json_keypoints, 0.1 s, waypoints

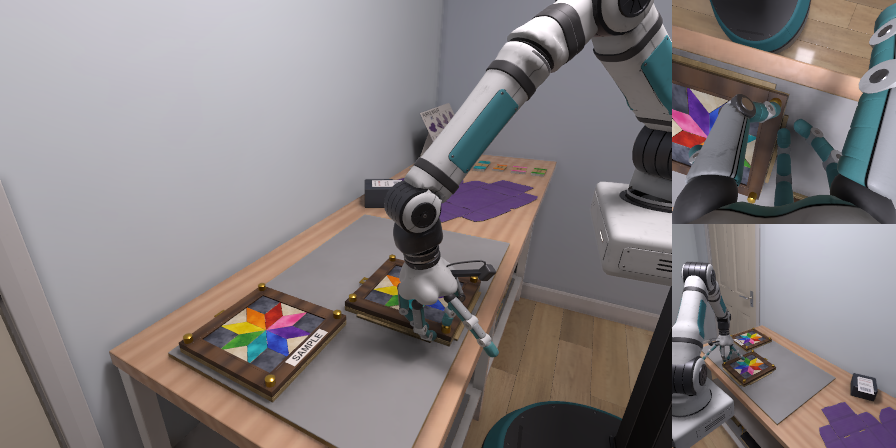R 413 336 56, -17 -18 -97, 68 69 -25, 26, tips 0 -21 146, 113 -36 129, 12 17 146, -13 17 147, -111 -36 131. Base. Camera 295 937 520, 43 -81 -40, -89 -46 -3
{"arm": {"points": [433.3, 357.5, 172.3, 396.9, 319.9, 61.9, 428.4, 351.5, 50.4], "thumb": [0.0, -20.8, 145.8], "index": [112.7, -36.4, 128.9], "middle": [12.4, 17.3, 146.3], "ring": [-12.6, 17.1, 146.7], "little": [-111.2, -36.2, 130.7]}, "base": [0.0, 0.0, 0.000]}

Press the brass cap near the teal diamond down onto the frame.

{"arm": {"points": [431.3, 356.1, 186.8, 384.3, 308.3, 79.1, 441.2, 365.1, 60.6], "thumb": [0.0, -47.7, 147.6], "index": [111.9, -36.1, 130.0], "middle": [22.2, 31.3, 146.2], "ring": [-22.5, 31.2, 146.5], "little": [-112.8, -37.1, 129.2]}, "base": [-0.5, 0.3, 0.000]}
